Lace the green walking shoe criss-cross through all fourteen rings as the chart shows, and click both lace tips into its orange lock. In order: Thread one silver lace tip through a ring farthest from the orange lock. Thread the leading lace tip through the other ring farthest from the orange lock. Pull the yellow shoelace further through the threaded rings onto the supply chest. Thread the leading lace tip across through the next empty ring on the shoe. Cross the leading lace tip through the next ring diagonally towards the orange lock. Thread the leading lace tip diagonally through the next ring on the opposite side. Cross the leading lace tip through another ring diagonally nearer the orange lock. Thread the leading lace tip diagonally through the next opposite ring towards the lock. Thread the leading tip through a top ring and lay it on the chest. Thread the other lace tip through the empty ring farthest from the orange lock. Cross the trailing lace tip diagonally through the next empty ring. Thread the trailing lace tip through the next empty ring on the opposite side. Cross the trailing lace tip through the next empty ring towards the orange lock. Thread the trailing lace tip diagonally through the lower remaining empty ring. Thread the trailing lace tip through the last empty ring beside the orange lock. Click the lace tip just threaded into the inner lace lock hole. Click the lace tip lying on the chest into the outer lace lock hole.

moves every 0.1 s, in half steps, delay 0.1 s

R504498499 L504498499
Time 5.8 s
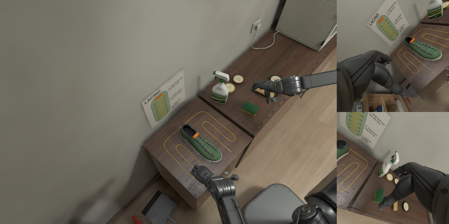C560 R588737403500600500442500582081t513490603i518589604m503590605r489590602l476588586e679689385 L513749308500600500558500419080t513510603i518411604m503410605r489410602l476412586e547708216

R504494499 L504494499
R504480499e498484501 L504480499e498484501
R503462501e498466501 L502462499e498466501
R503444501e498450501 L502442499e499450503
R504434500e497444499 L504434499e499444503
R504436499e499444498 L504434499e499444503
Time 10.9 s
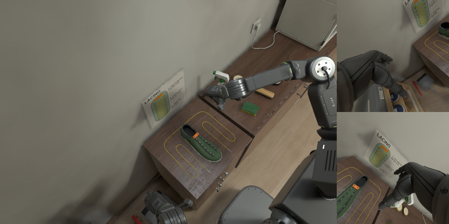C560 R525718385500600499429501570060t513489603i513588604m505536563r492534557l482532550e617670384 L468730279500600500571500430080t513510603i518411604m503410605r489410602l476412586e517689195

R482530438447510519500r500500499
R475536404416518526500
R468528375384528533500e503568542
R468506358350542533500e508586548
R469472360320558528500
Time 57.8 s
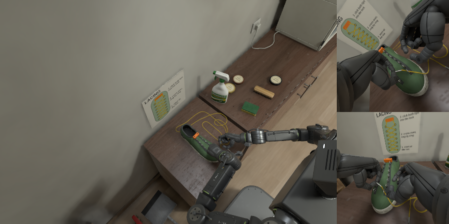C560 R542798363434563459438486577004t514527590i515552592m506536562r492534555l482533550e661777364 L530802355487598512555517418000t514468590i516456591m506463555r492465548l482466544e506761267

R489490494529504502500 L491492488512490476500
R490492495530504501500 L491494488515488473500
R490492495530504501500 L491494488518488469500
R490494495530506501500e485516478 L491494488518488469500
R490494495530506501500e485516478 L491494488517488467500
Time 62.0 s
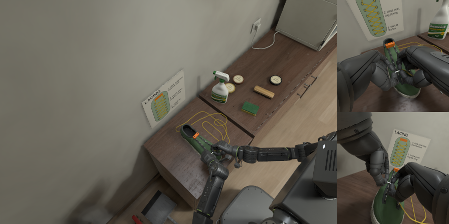C560 R529799355434575499442450565000t515532590i516544592m506537555r492534550l482533546e646788344 L527798351529588538574504433002t514472590i515451591m506463556r492465549l482466545e505762248

Rm500500501 Lm500500505r500500502
L501498497r500500502l500500501
Rm500500502r500500501l500500501 L494490490501500497500r500500502l500500501
L486484482502498495500l500500501
R504498499502502495500 L488490481505496490500r500500502l500500501
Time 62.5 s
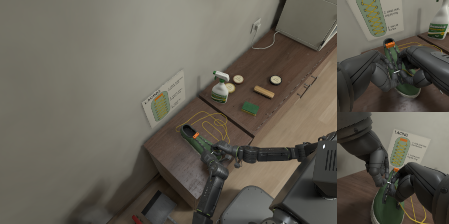C560 R529799355434575499442450565000t515532590i516544592m506537556r492535550l482534545e646788344 L527798351529588538574504433005t514473590i515448591m506463562r492465553l482467547e505762247

R506500500503502490500 L492500486507494484500l500500501
R506500500506504487500 L499510492508494477500l500500501e500498478
R507500502507506484500 L502516493508494476500r500501501l501501502
R507500502509506484500 L502518495509492475500
R506500500509506484500 L504518494509492475500l501500501
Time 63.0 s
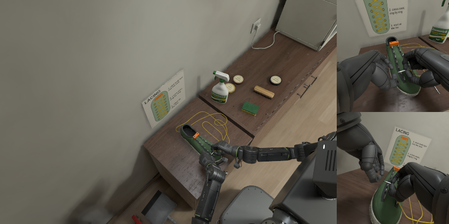C560 R530799355440580503440453565000t515532590i516544592m506537557r492535551l482534546e645788345 L525799348539582543577497436005t514473590i515448591m506463562r492466555l482467549e504761242

R508502499508506482500 L504518494509492475500
R508502499508506482500e484498508 L503518497509492475500
R507502502508506482500e482498509 L505520496509492475500
R508500503508504482500 L503518497509492475500
R507502502508504482500 L503516497508494477500
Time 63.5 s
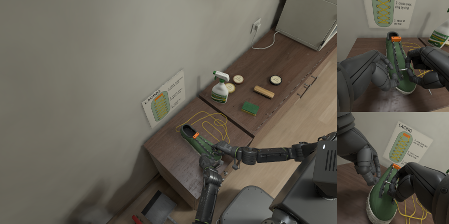C560 R532800355450586510438457565000t515532590i516544592m506537557r492535551l482534546e642788346 L526802348550571550579487440005t514473590i515448591m506463562r492466555l482467550e507763238

R509500501508506482500 L503512497508494482500
R507500502509506484500 L503510497504496488500
R507500502509506484500
R506502500508506482500
R507502502508506482500
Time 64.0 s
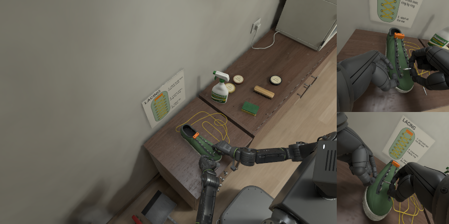C560 R533800356462591517435461565000t515532590i516544592m506537557r492535551l482534546e638788345 L526804347555563554579480442005t514473590i515448591m506463562r492466555l482467550e508764236

R507502502508506482500
R507502502508504482500
R509502501508506482500
R509502501508506482500
R508502499509506484500
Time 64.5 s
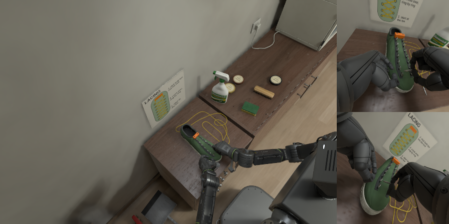C560 R535801356473594522433465565000t515532590i516544592m506537557r492535551l482534546e635789344 L526804347555563554579480442005t514473590i515448591m506463562r492466555l482467550e508764236

R506504500509504484500
R504512500508504486500e487502484
R505522502e493504477
R504520500502502495500
hold
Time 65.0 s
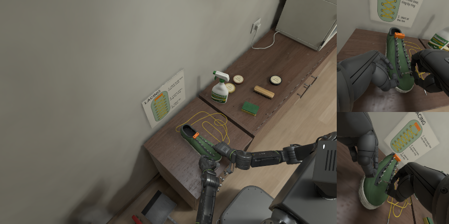C560 R536804357484595528432469566000t515532590i516544592m506537557r492535551l482534546e632789341 L526804348555563554579480442005t514473590i515448591m506463562r492466555l482467550e508764236

hold
L502498499
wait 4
L504498500
hold
hold
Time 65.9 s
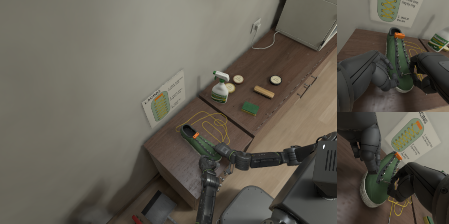C560 R536805357485595528432469566000t515532590i516544592m506537557r492535551l482534546e632789340 L527804347555563554579480442005t514473590i515448591m506463562r492466555l482467550e508764236

L504500500
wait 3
R502500499499502503500
R502500499498502505500 L502498499503500501500
R503502501497504508500 L502500499503500503500
R503500501495504509500 L504500499504498505500
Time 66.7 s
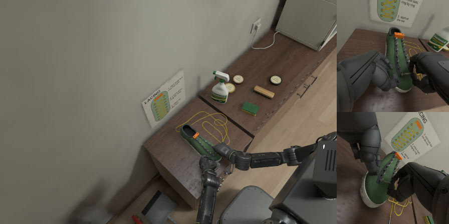C560 R536805357484595528432469567000t515532590i516544592m506537557r492535551l482534546e632789340 L527804348555563555579481442005t514473590i515448591m506463562r492466555l482467550e508765236

R504500500495504509500 L504500500504498505500
R504500499495504509500 L504500500505498507500
R501502497495504509500 L504500500505498507500
R499504496495504509500 L504502500505498507500
R496504495495500509500 L504500500507498506500
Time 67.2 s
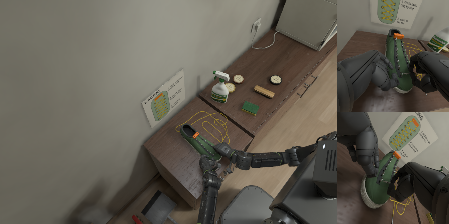C560 R536805357479595525436468570000t515532590i516544592m506537557r492535551l482534546e634790339 L527805348552563557581486443005t514473590i515448591m506463562r492466555l482467550e510766235

R496504495494498507500 L506500500507498506500
R497502497494496507500 L506500500507498508500
R497502497492496507500 L506502500506500509500
R497502497492496507500 L504502500506500509500
R499504498492496507500 L504502500505498507500
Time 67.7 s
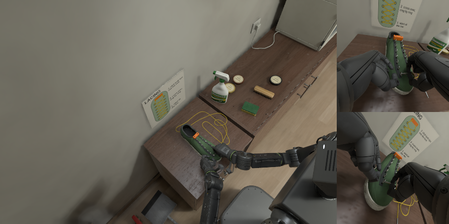C560 R534806356474594520437468571000t515532590i516544592m506537557r492535551l482534546e635790339 L528805348549563560582492443005t514473590i515448591m506463562r492466555l482467550e513769234

R497504497492496507500 L504502500507498506500
R499504496492494507500 L504502499507498506500
R496502495492494507500 L504500499507498506500
R496502495492494507500 L504500499505498507500
R496502495492496507500 L504500500
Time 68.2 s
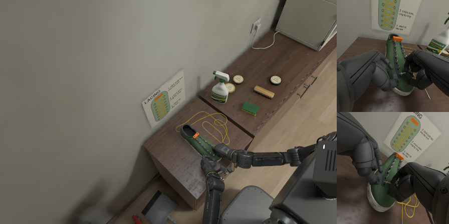C560 R533807355469594514436468570000t515532590i516544592m506537557r492535551l482534546e636790340 L528806348545563563582498443005t514473590i515448591m506463562r492466555l482467550e516771233

R498502494492496507500
R499500496
hold
hold
hold
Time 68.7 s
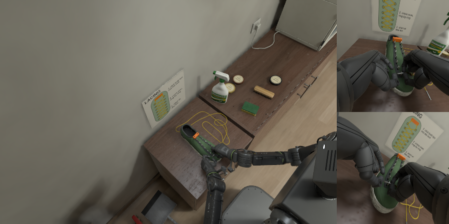C560 R532807354465593510436469570000t515532590i516544592m506537557r492535551l482534546e637790340 L528806348544563564583500444005t514473590i515448591m506463562r492466555l482467550e516772233

L507506506502500499500
L510512513
L514516518
L514516518e510512520
L511510513e506508515
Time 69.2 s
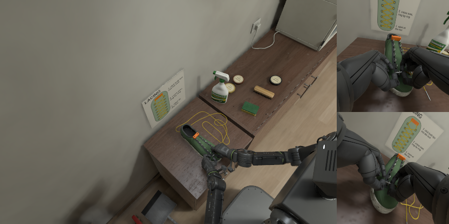C560 R532807354465593510436469570000t515532590i516544592m506537557r492535551l482534546e637790340 L530808350544562565583500444005t514473590i515448591m506463562r492466555l482467550e518774235

L507506506e501504508
Le501502504
Lt500498500i500502500
Lt500496500i500505500
Lt500496500
Lt500497500i500505500
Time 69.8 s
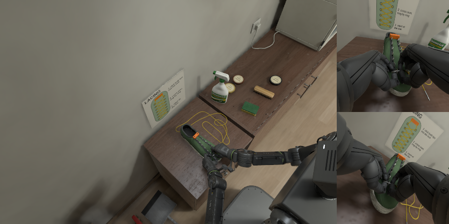C560 R532807354465593510436469570000t515532590i516544592m506537557r492535551l482534546e637790340 L530809351544562565583500444001t514471590i515451592m506463562r492466555l482467550e519774236

Lt500497500i500505500
hold
Lt500497500i500504499
Lt500500499i500502499
Lt501497497i501504497m500500498r500500498l500500498
